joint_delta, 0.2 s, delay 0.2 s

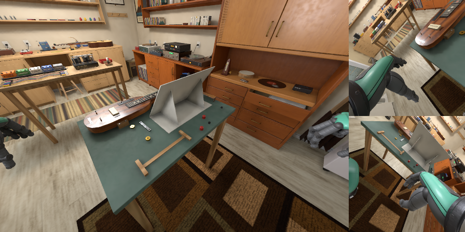R joints 73 112 -63 108 131 -69 -58, 363 -449 1010, 0 2 -100, 64 77 1, 42, tips 15 19 125, 24 75 126, 7 75 126, -10 40 66, -21 39 60. L joints 113 116 -90 135 68 -78 48, 365 451 1010, 1 0 -100, -88 -47 -1, 96, tips 15 12 123, 21 -106 124, 4 -106 125, -13 -107 122, -28 -104 102. Torso joints 225. Base. Head 0 30. Camera 157 -1 1292, 78 0 -62, 0 -100 0

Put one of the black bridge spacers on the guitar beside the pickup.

R499499501500499500501499t500500500m500500500r500500500l500500499 L499499500498500500500500t500500500m500500500r500500500 B567452567
